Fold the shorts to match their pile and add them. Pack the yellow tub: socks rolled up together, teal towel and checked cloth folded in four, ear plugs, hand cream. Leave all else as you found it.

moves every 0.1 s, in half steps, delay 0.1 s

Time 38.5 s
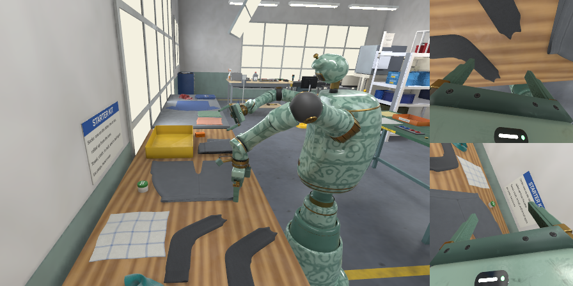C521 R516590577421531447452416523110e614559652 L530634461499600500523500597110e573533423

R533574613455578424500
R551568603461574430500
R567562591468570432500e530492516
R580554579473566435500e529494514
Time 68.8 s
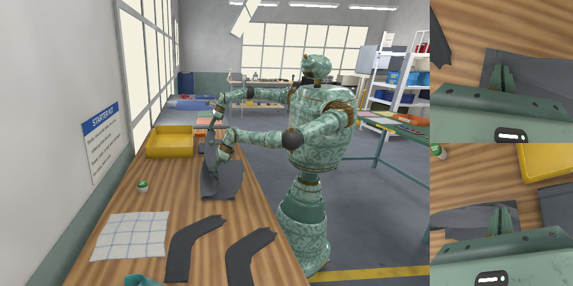C521 R497614611456590496491500600004e565560670 L504641521456590497491499600004e587580482

R534520502498500510500 L511510501499500511500
R534524502499500511500 L511512501498500510500
R535526503499500511500 L511512501499500511500
R535526503499500511500 L511510501499500511500
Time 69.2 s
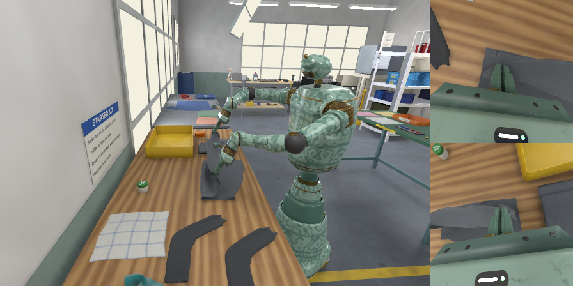C521 R504619611449586495491500600004e568563676 L506644521449586496491499600004e589583479

R535528503499500511500 L513512499498500513500
R535530503499500514500 L511514501498500513500
R535532503499500514500 L511514501498500513500
R534532502498500513500 L513514502498500513500
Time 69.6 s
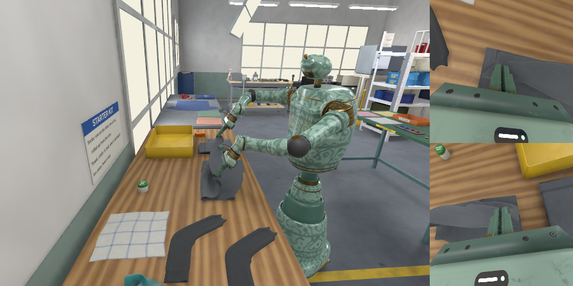C521 R511625612441581495491500600004e571568681 L508647521441581495491500600004e592586476

R534534502498500513500 L511514501499500514500
R532536503499500514500 L511516501499500514500
R532536503499500514500 L511516501499500511500
R532536503499500511500 L510516502500500508500
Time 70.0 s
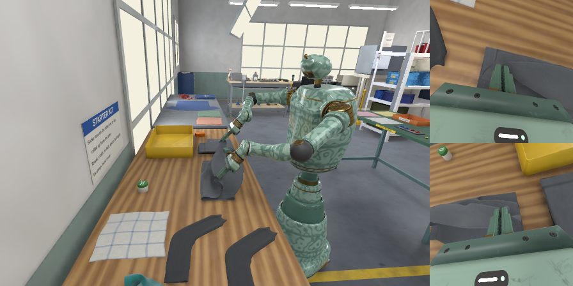C521 R518633612433574494491500600004e573574684 L510650521433574494491500600004e596590474

R532538503498500510500e510524505 L510516502500500508500
R530538503498500510500 L511516501500500508500
R527538503500500508500 L511518501500500508500
R527540503501500510500 L508516500500500508500e506510500
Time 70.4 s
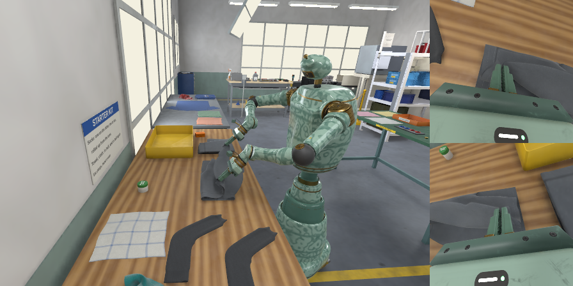C521 R525641613428569493491500600004e576580685 L512654521429570494491500600004e598594474

R525540501499500511500 L508516500498500507500
R523536501498500510500 L508516500498500507500
R521536502500500508500 L508516500498500507500
R521536502500500508500 L506516500500500506500
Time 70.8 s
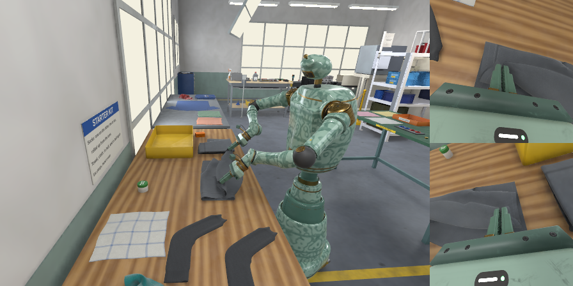C521 R530650613423563493491500600004e578587685 L514658521425566493491500600004e600597474

R518536502500500508500e507524496 L506516500500500506500
R518536502500500508500e506522495 L507514502501500507500
R517532501498500507500 L506514500500498506500
R511520501 L503508500498498504500
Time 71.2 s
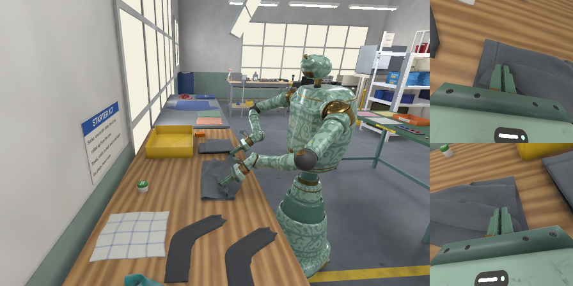C521 R534658614419558493491500600004e580593683 L515661522422563493491500600004e602600474

hold
hold
hold
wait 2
R492482500501500501500 L497492500
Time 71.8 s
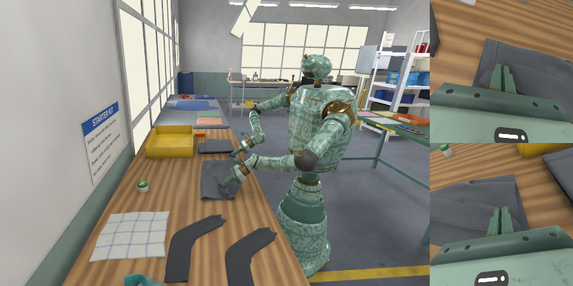C521 R535659614419558492491500600004e581595683 L515662522422562492491500600004e602601475

R485464498 L493484498
R482458498 L492480497
R480458499 L493482498
R479460498e488472505 L493482498
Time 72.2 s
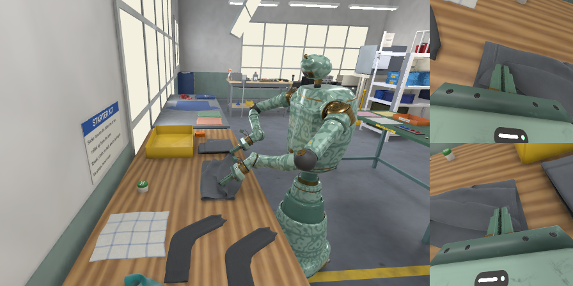C521 R532654613418557493491500600004e580593684 L514659521422562493491500600004e602600474

R476458498 L490480498
R476458498 L490480498
R475458499 L490480498
R473460497 L489480499
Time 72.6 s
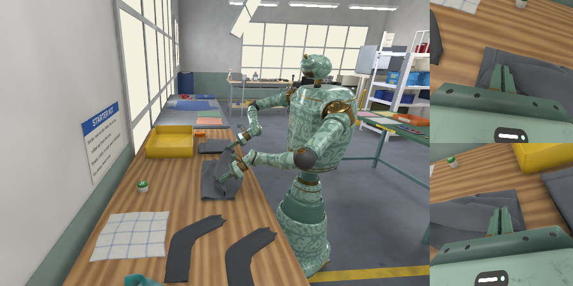C521 R527645613418557493491500600004e578587684 L512656521422562493491500600004e601598474

R470458497 L489480499
R468460497e487472498 L487482498e490484498
R466462496 L487482498e490482498
R466464496 L487482498
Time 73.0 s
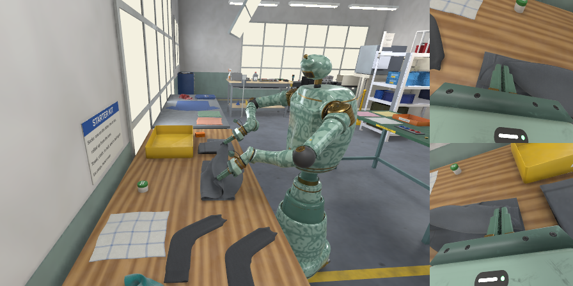C521 R520636612418557493491500600004e576582684 L509652521421561493491500600004e599596474

R465464497 L486482499
R462464497 L486482499
R459466497501498501500 L486482499
R459466497 L485482498
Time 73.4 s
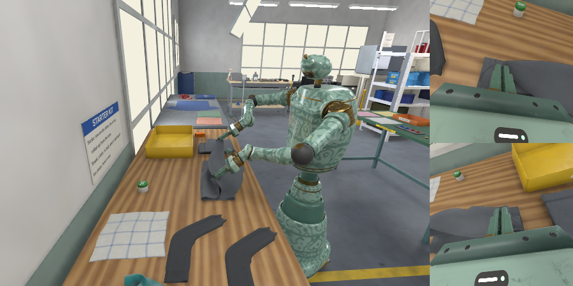C521 R512629612418557493491500600004e574578683 L506648521422562493491500600004e597593474

R459468497500500500500 L485484498
R458470495e487478485 L484484501
R458470495e487476485 L484484501
R456472497 L485486498
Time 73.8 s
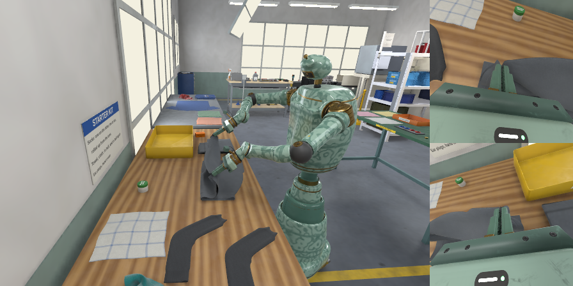C521 R502622611418557493491499600004e572574681 L503645520422562493491500600004e595592475

R456474497 L486488497
R456476497 L485486498
R456476497 L485486498
R458480495 L486488499
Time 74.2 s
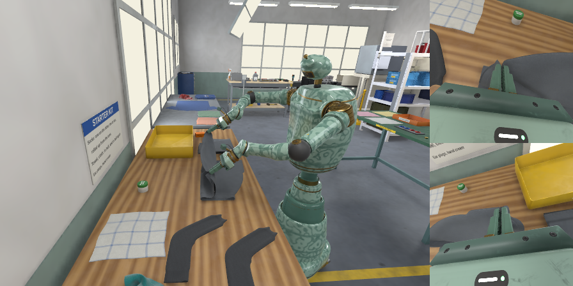C521 R492617610418557493491499600004e569570677 L499642520422562493491500600004e594590476

R459480497 L486488499
R459480497 L485490498
R459482497e488486478 L485490498
R458486495e487486474 L486490499
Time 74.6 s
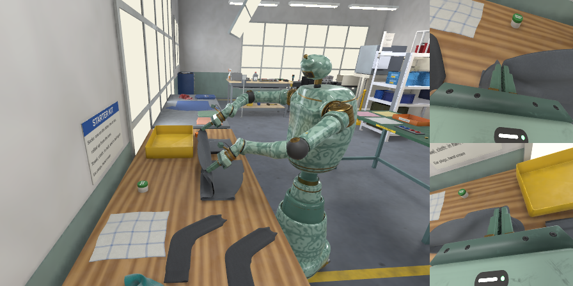C521 R483613609418557493491499600004e566569673 L496640520422562493491500600004e592589478

R462488497 L487490501
R477492499 L493494498
hold
hold
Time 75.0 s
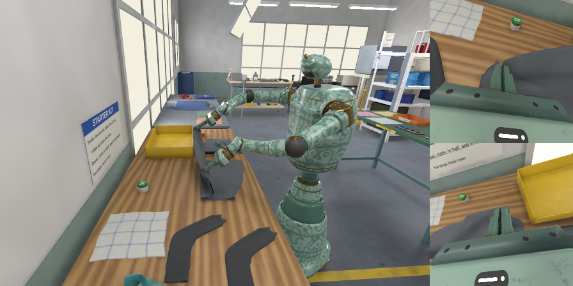C521 R475611608418557493491499600004e564567668 L493638519422562493491500600004e591587479

hold
hold
hold
hold
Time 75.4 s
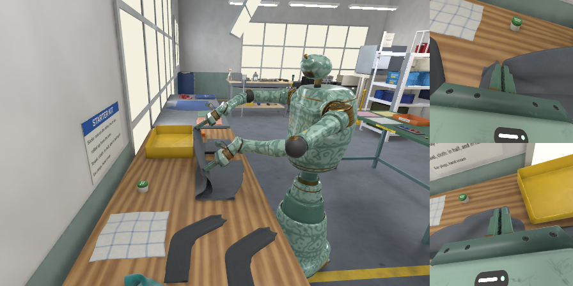C521 R475611608418557493491500600004e564567668 L493638519422562493491500600004e591587479

R503498500
hold
hold
hold
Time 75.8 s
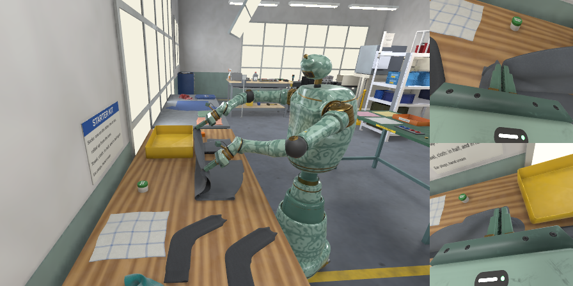C521 R475611608418557493491500600004e564567668 L493638519422562493491500600004e591587479

hold
hold
hold
hold
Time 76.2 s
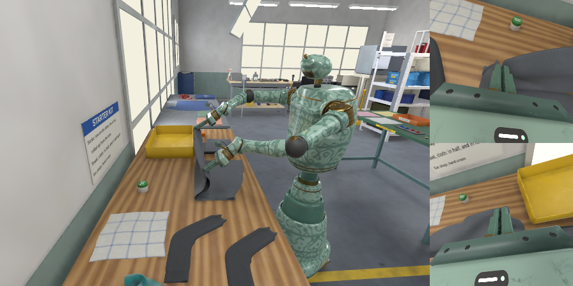C521 R475611608418557493491500600004e564567668 L493638519422562493491500600004e591587479

hold
hold
hold
hold
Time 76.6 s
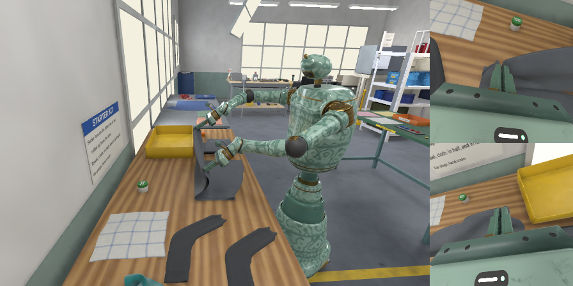C521 R475611608418557493491500600004e564567668 L493638519422562493491500600004e591587479

hold
hold
hold
hold
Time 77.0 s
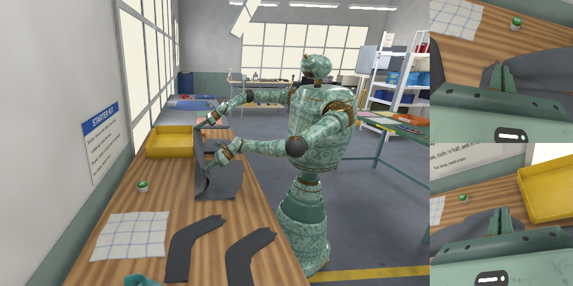C521 R475611608418557493491500600004e564567668 L493638519422562493491500600004e591587479

hold
hold
hold
hold
R513506502 L507500502
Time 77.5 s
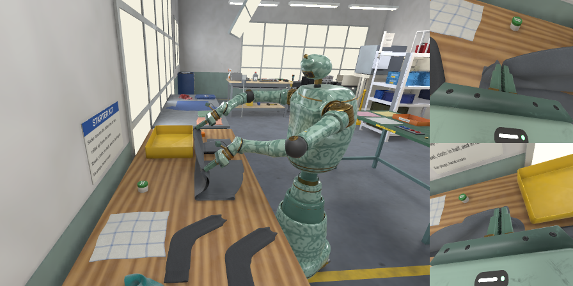C521 R475611608418557493491500600004e564567668 L493638519422562493491500600004e591587479

R522514504 L515502502500502500500
R527520505 L518504502
R527520505 L517506501
R527522503 L517506501
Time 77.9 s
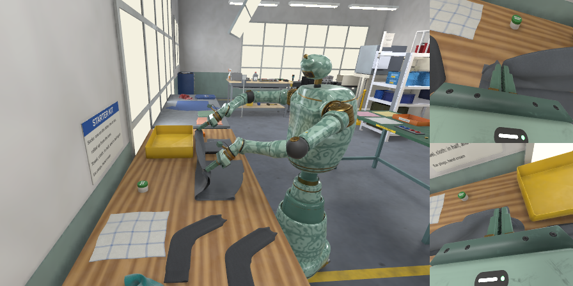C521 R479614609418557493491500600004e565568671 L495639520422562493492500600004e592588478

R527524503 L517506501
R525526504499500501500 L515508502e505502493
R524528502 L515512502e503502494
R525530501 L515514502
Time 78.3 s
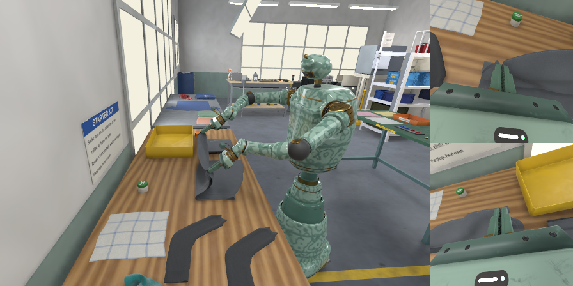C521 R484619609418557493491500600004e567572674 L499641520422562493492500600004e594589476

R527532503500500503500 L514514501
R527530503e508514509 L514514501
R530530503500500503500e507512507 L515512502
R530528503 L514512501
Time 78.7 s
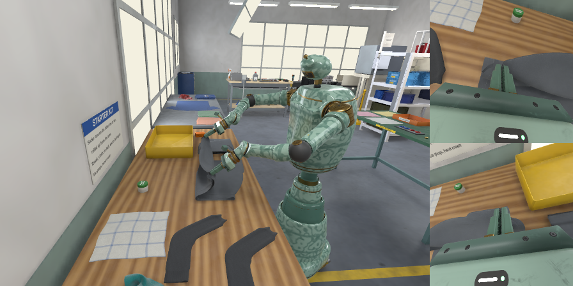C521 R490626610417556492491500600004e569576676 L501644520422562493492500600004e595591475

R531528501500500503500 L514512501
R531526504500500503500 L514512501
R531526504500500503500 L514510501
R531524501500500503500 L511510501
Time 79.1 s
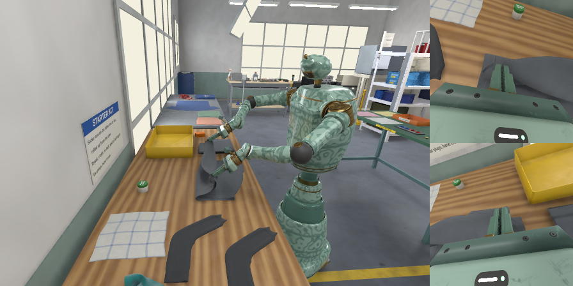C521 R496632611416554493491500600004e571580678 L504647520422562493492500600004e596593475

R531524501501500504500 L511510501
R530522503 L511510501
R528520504500500503500 L511508501
R530520503 L510508502
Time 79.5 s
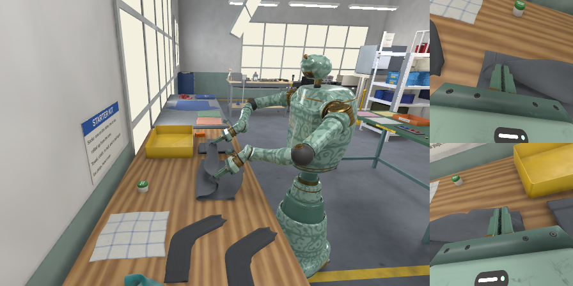C521 R503638611415552493491500600004e573584679 L507649521422562493492500600004e598594474

R530518503500500503500e508510506 L508508500
R530516503500500503500 L508508500
R527514503500500503500 L508508500
R517510501 L506504500
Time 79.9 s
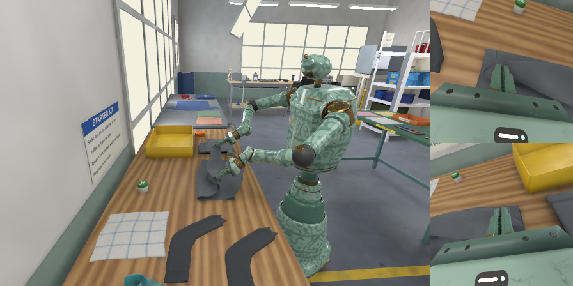C521 R509642612414551492491500600004e575587681 L508651521422562493492500600004e599596474

hold
hold
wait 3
L503496500
hold
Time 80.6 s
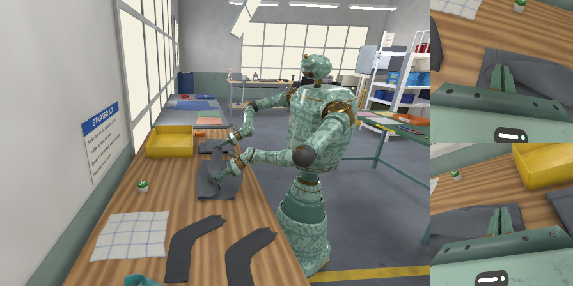C521 R511643612414550492491500600004e576588681 L509652521422562493492500600004e599596474

hold
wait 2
R511506501498500504500 L503502500501500504500
R521512502498500507500 L507504502501500507500
R528516504500500508500 L510504502500500508500
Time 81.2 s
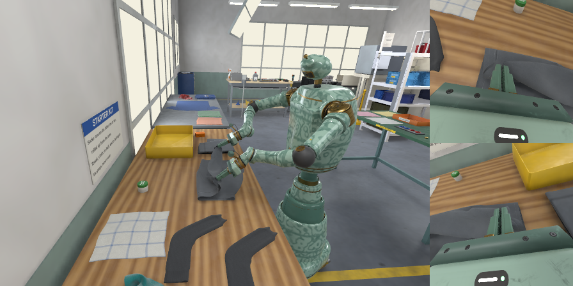C521 R512644612413549492491500600004e577589681 L509652521421561494492500600004e600596474

R530516503498500510500 L511504501498500510500
R528516501498500510500 L511504501499498511500
R530516503499500511500e511518501 L511506501499498511500
R532518503499500511500 L510504502498500510500
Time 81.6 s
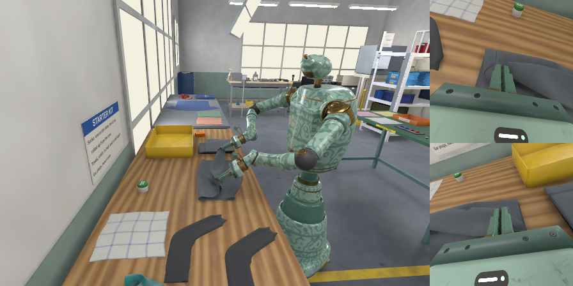C521 R518647612410543492491501600004e580594682 L511653521417555493491500600004e602600473

R534516502499500511500 L511504501498500510500
R535516503499500511500 L514506501499500511500
R535514503499500511500 L514506501501500513500e511512498
R537514504499500511500 L513504502499500514500
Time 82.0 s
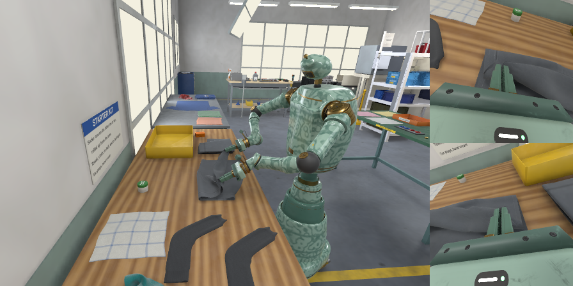C521 R525651613407536491491500600004e583599682 L514655521413548492491500600004e605603473

R535514503498500513500 L513504502498500513500
R535512503498500513500 L513502502498500513500
R535510503499500511500e514518498 L514502501498500513500
R532510503499500511500 L514502501499500511500
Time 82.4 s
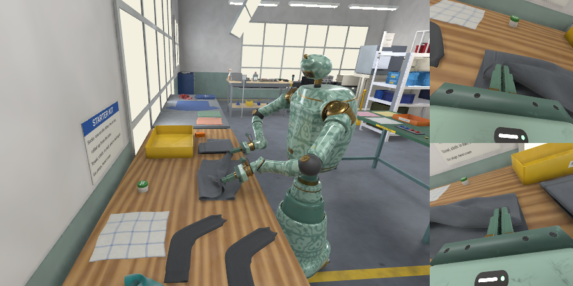C521 R533654614404527491491501600004e588604682 L516656522409540492491500600004e608606473

R531510504499500511500 L514504501499500511500
R531508504500500508500 L513502502499500511500
R530506503500500508500 L513502502499500511500
R517504501
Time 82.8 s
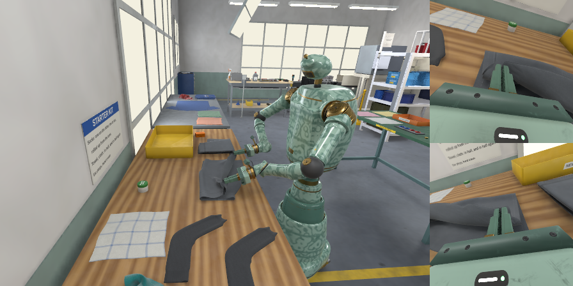C521 R540656615402520491491500600004e591608682 L519656522406532492491500600004e611609473

R506500500
hold
hold
hold
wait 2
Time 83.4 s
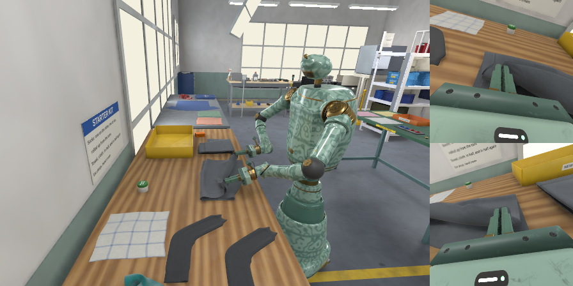C521 R542657615402517491491500600004e592610682 L520657522405529492491500600004e611610474

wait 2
R496504501
R492510500 L501500499
R489512499 L501502499500498500500
R487512498
R489512497 L501502501
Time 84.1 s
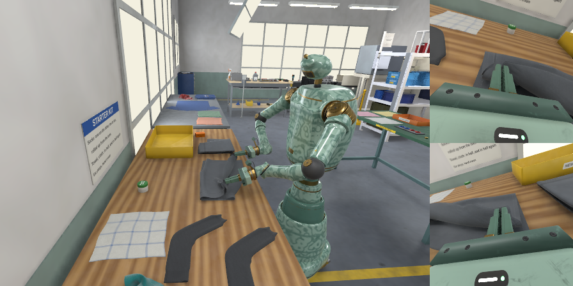C521 R540658615402517491491500600004e592610681 L520657522405529491491500600004e612610474

R490512498
hold
hold
hold
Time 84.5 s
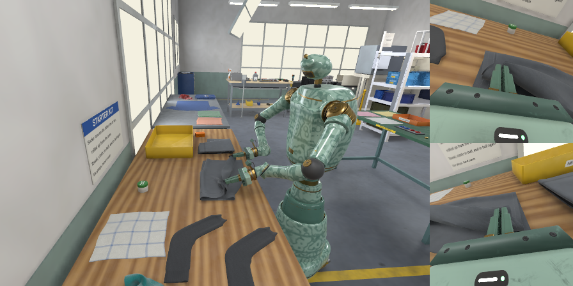C521 R538661614402517491491500600004e591611680 L520657522405529491490500600004e612611474

R500500500500500500518 L500500500499500499518
R500500500500502500535 L500500500499502499534
Re493498498
hold
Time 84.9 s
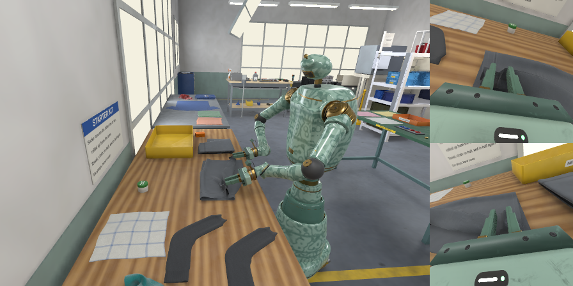C521 R538661614402517491491500600036e591611680 L520657522405530491491500600038e611610474

hold
R503498500500500500505 L503496500500500500506
R515492502 L517492501
R531484504500500500506 L531486501500500500505
